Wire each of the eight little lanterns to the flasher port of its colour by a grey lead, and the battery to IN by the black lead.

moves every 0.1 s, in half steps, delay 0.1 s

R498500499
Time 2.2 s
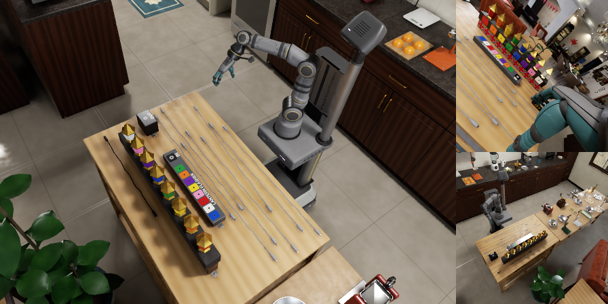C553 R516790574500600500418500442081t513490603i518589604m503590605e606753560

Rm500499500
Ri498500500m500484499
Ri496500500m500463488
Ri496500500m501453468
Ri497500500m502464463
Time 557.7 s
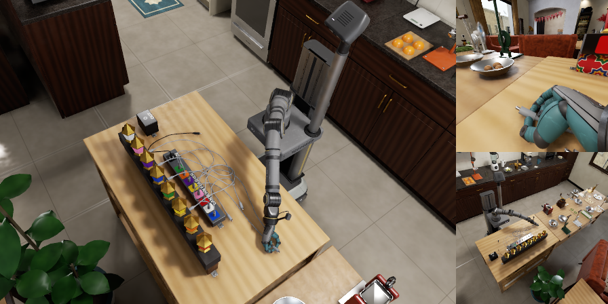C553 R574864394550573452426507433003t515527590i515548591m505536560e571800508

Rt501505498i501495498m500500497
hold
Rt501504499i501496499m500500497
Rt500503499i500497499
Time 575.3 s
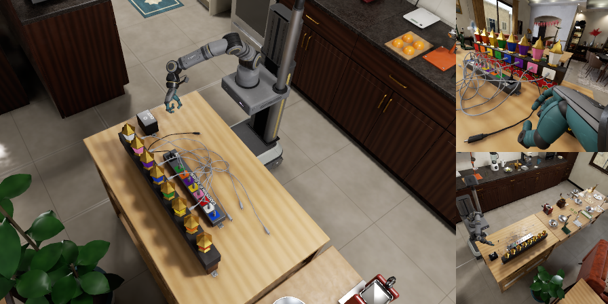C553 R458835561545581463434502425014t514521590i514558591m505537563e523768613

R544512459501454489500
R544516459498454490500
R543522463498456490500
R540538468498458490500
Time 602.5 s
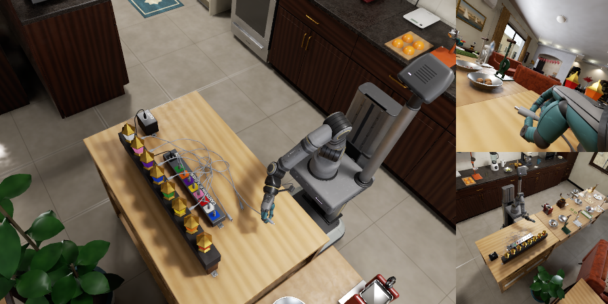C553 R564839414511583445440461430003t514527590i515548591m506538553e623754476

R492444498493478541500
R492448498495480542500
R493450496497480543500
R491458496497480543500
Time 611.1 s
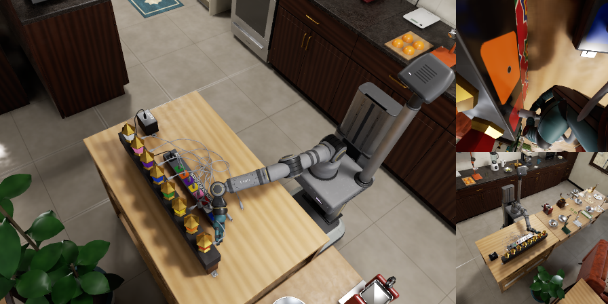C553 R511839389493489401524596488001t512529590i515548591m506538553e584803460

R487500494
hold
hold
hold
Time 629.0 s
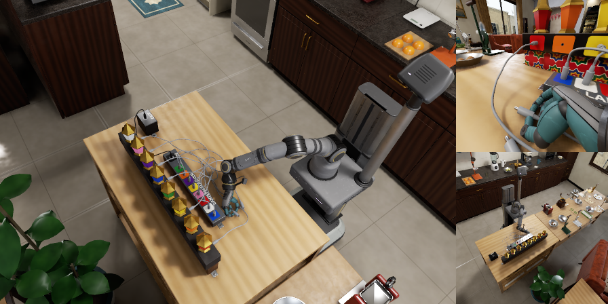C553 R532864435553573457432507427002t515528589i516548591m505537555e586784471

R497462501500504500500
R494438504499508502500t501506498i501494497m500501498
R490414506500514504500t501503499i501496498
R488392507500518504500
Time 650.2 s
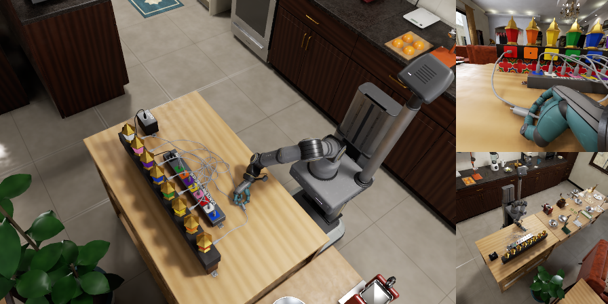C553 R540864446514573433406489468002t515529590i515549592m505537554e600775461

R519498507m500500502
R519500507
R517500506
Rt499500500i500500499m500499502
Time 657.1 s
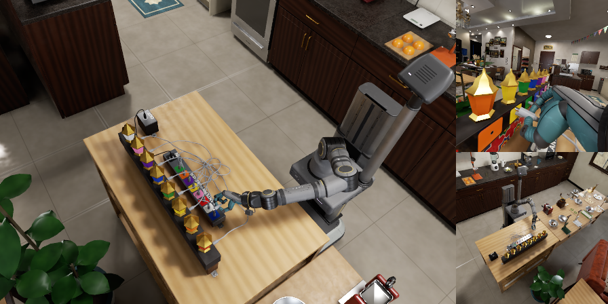C553 R509821419433569472439470573003t515527590i515548592m506538553e632789436

R469572478t501508497i501492496
R475570483t501507497i501493496
R478562485500500500500t501504499i501496498
R481550489
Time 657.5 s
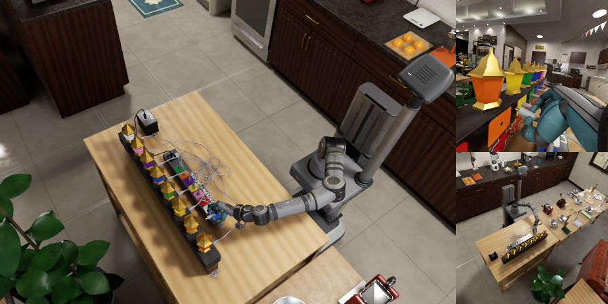C553 R503833414430569478445469577003t515528590i515548592m506538553e624801433

R486536493
R490522497
R495512497
hold
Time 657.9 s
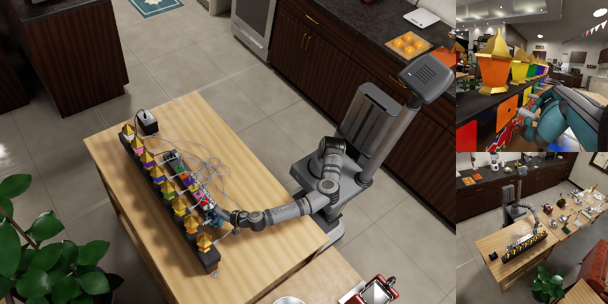C553 R500839413430568479445468577003t515527591i516548592m506538553e620806433

hold
hold
R494504499501502498500
R487506496503502495500
R483508494
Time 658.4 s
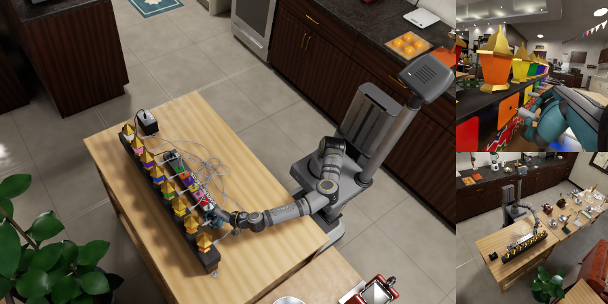C553 R500841412430569479445468577003t515527591i516548592m506538553e620807433

R485504495
R489498495
R494494495
R495490496
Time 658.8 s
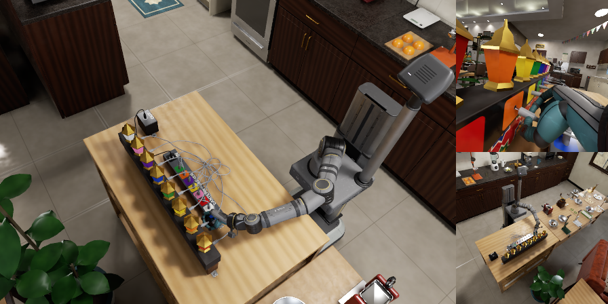C553 R497842411432570480445469577003t515527591i516548592m506538553e616808434

R497490496
R499492497t501505498i501495497
Rt501506497i501494496
Rt502507497i501493496
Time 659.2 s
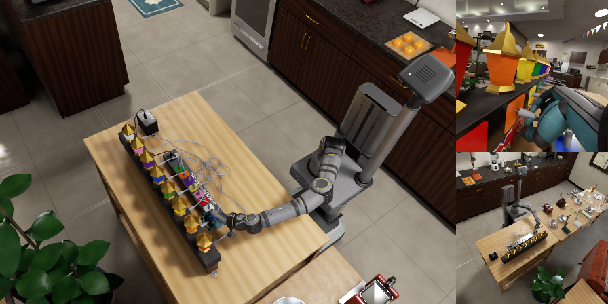C553 R497841411432570480445469577003t515527591i516548592m506538553e615807435

Rt502508497i501492496
Rt501505498i501495497
R497498501500502500500t502508497i502492496
R498498499501508498500t502515493i503486491m500500501
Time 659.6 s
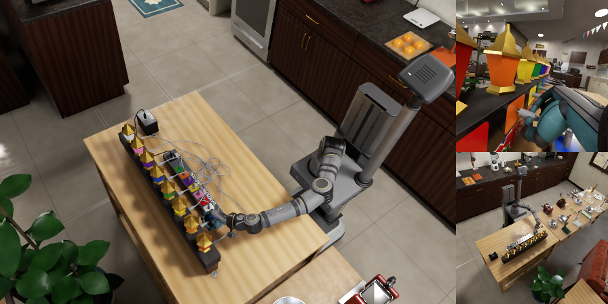C553 R497840410432570480445469577003t515528590i515548592m506538553e615807435

R498498499504512497500t504522486i505480484
R499500497504512497500t505526481i506476478
hold
R496500500499508502500t505527481i507475478m500500499
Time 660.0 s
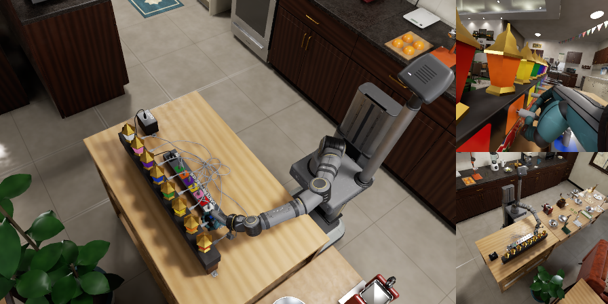C553 R497840410432571484449468580002t515528590i515548592m506538554e613808435

R492498498496510503500t505526481
R490500497496512503500
R489500495496512503500
R487500496
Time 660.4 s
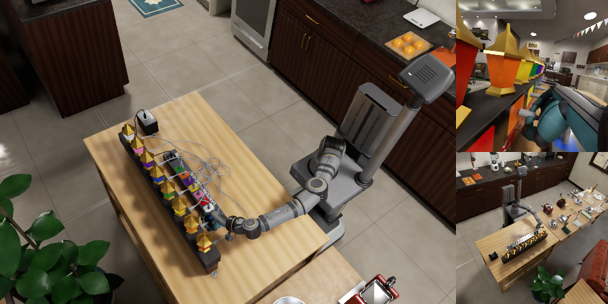C553 R497840410430571487453469583002t514529590i515548592m506538553e610810437

R487500496
R487500496500502500500
R487500496
hold
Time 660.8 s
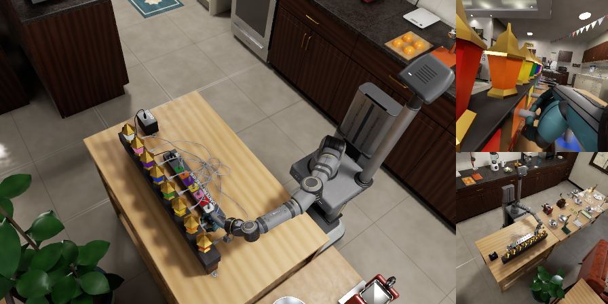C553 R496840409429570489457469584001t513529590i515549592m506538553e606812439

hold
hold
hold
R496500500
R499502502t505520487i505479484
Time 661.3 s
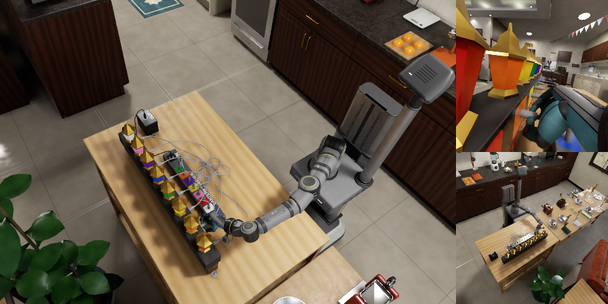C553 R496840409429570490457469585001t512530590i515549592m506538553e604813440

Rt502508496i502492496
Rt500499500i500501500
hold
R497502501t500498500i499502500
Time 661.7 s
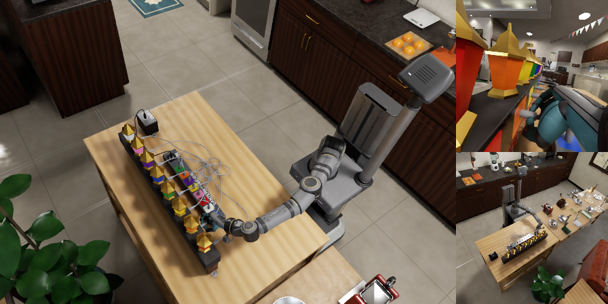C553 R496840409429570490457469585002t512529590i516549593m506538553e605812439

Rt500497500i499502500
Rt500494500i499506499m500500501
Rt501491501i499509499m500499505
Rt501495500i499507499m500498506
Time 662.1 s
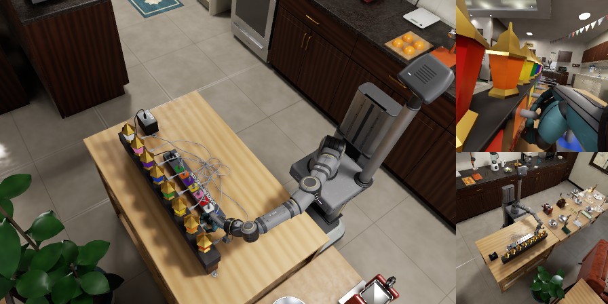C553 R495841409429570490457469585007t512526590i515553593m506538553e605812439

Rt502498500i500503499m500499506
R501498503m500500505
R510488503i500499500m499501505
R521474503
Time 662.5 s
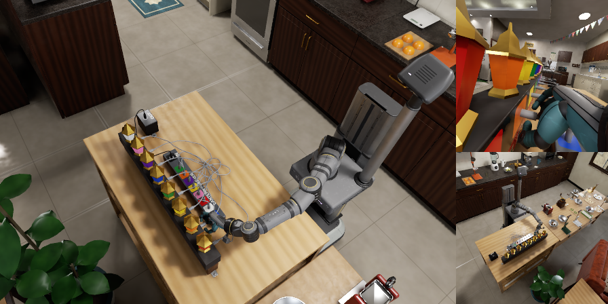C553 R496840409429570490457469585014t514521590i514559591m506536559e605812439

R539452510m500501504
R557436525t500498500i500501500m500500501
R574426541
R584424550t500497500i500503500m500500499
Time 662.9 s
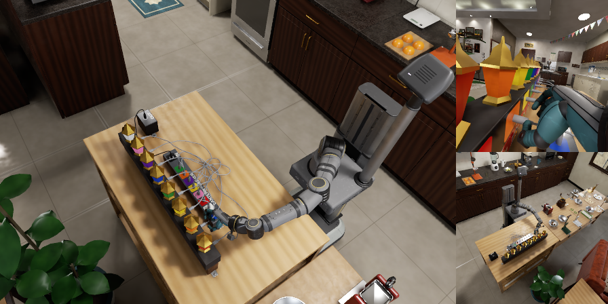C553 R501834410429570489457469584015t514521590i514559591m505537564e614806435

R593428552t499492501i499508500
R598434546t499496501i499503500
R599444535t499494500i499506500
R592452525t500498500i500502500
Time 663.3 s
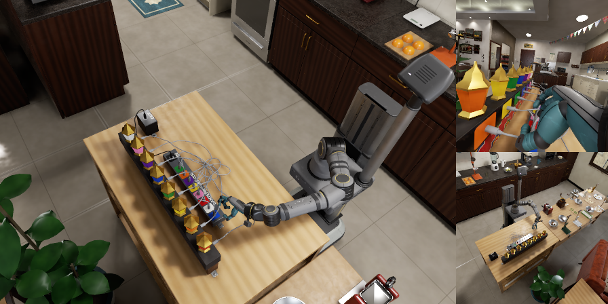C553 R516822418429570489456469584024t513514591i513564591m505537563e634795433

R574464516t499494501i499507502
R553474510t500489508i500511509
R529486505t500487512i500516513
Rt501483511i501514510
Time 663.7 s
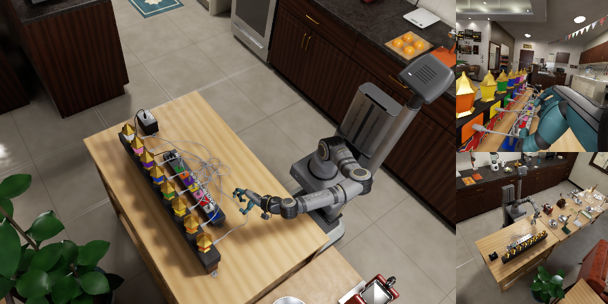C553 R529815421429570489456469584030t513510592i513569593m505537563e648789436

Rt502486505i500509504
Rt500491501i500505500
Rt499496499i500503499
hold
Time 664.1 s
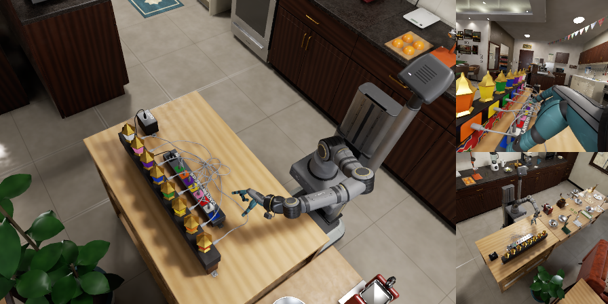C553 R532814421429570489457469585058t514492604i513587605m505537563e650789436

hold
hold
hold
hold
hold
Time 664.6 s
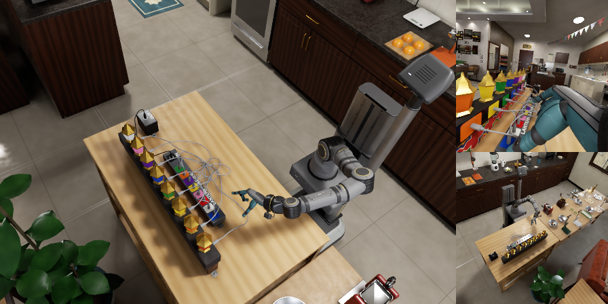C553 R532814421429570490457469585060t513489603i513587605m505537563e650789436

hold
hold
hold
hold
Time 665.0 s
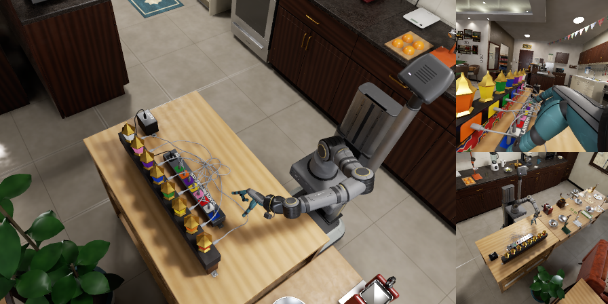C553 R532814421429570490457469585060t513489603i513587605m505537563e650789436

hold
hold
hold
hold
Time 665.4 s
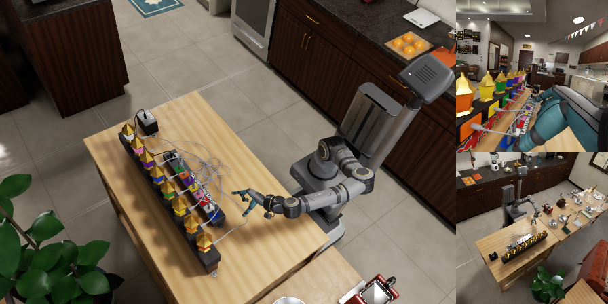C553 R532814421429570490457469585060t513489603i513587604m505537563e650789436

done
